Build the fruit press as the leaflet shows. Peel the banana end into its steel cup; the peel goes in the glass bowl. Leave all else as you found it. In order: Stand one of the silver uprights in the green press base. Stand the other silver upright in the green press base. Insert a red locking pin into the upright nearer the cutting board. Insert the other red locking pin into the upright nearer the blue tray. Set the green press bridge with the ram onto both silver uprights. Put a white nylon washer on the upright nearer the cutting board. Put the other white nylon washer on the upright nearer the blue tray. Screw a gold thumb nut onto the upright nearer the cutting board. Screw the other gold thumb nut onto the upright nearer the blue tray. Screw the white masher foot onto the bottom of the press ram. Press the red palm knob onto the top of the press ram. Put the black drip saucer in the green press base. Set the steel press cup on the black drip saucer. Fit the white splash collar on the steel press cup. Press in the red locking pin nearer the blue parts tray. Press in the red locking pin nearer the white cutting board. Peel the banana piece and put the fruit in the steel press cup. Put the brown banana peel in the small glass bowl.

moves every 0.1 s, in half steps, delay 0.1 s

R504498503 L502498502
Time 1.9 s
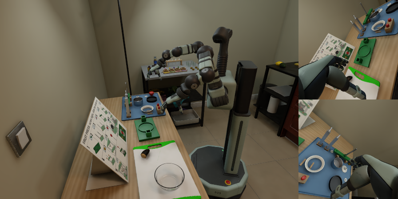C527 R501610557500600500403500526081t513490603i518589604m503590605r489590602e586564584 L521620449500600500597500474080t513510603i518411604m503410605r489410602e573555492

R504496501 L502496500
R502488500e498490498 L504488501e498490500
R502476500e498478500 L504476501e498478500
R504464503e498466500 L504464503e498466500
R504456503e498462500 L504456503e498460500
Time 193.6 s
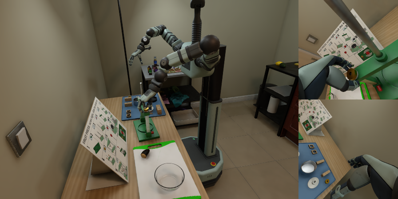C527 R465591604496599488409491459081t513490603i518589604m503590605r489590602e526537677 L487621460499600500587501549040t513487605i520434606m505434605r491466555e568538460

L502498500500502498500t500496500i500504500m500503501
L504500501t500495500i500506500m500505501
Lt500495500m500505500
L504498501500504500500t500495500i500506500m500506500
L504498501500508500500t500495500i500506500m500506500
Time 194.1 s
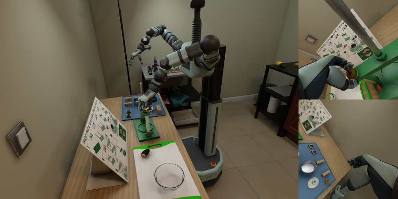C527 R465591604496599488409492459081t513490603i518589604m503590605r489590602e526537677 L487621460500600500588500547029t513482605i520440606m505440606r491466555e568538460

L504498501500518500500t500495500i500506500m500506500
L502498500500552500500t500499500i500501500m500506500
L502498500500586500500t500496499i499503499m500502499
L504498501500604500500t500490497i499506498m500503498r500500499
L504498501500608502500t500487497i499507498m500503498r500500497
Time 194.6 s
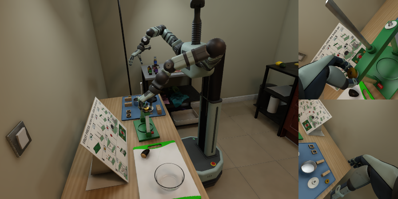C527 R465591604496599488409491459081t513490603i518589604m503590605r489590602e526537677 L487621460501600500600499496023t513480605i520443606m505445605r491466555e575543456

L502498502500610502500
L501498504500610502500i499508499
L501498504500610500500i499509498m500504499r500500498
L503498505500608500500t500488497r500500498
L505498505500608500500t500489497r500500498
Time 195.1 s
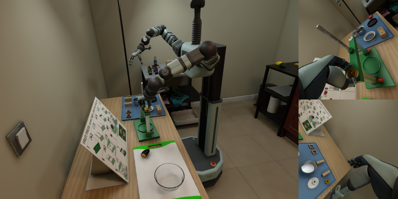C527 R465591604496599488409492459081t513490603i518589604m503590605r489590602e526537677 L486621460500600500553500415022t513479605i521442606m505445605r491466551e560544460

L506498503500608500500t500490498r500499498
L506498501498608500500r500499498
L506498501498602500500t499490497r500499498
L506498501500578498500t499488496i499510497m500504498r500499498
L506498499500552498500t498486496i499511497m500505498
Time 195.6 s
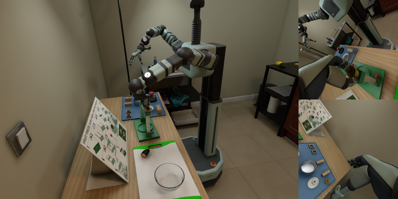C527 R465591604496599488409492459081t513490603i518589604m503590605r489590602e526537678 L486621461500600500467500406022t515479604i520442606m505446605r491465548e539553472

L508498499500538500500
L508498499500534500500e477516521
L506498499500534500500e476516523
L506498499500534500500
L506498499500536500500
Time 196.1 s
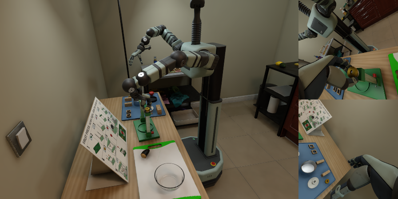C527 R465591604496599488409491459081t513490603i518589604m503590605r489590602e526537678 L486621461500600501436501424020t512477604i520442606m505448604r491464547e533556477

L507498497500534500500
L507498497498534500500m500501499
L507498495498534500500
L507498495500534500500i498513496
L505498495500538500500
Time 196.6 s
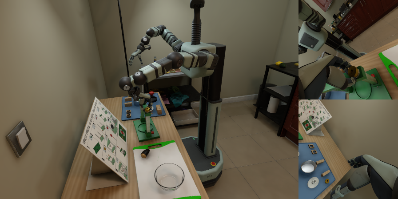C527 R465591605496599488409491459081t513490603i518589604m503590605r489590602e526537678 L487621461501600500416501445017t511475604i520442606m505449604r491464547e529559481

L505500493500564502500t503490498i498512497m500500501
L505500493500584502500
L504500499500496500500
hold
Lt502490497i500514496m500504498
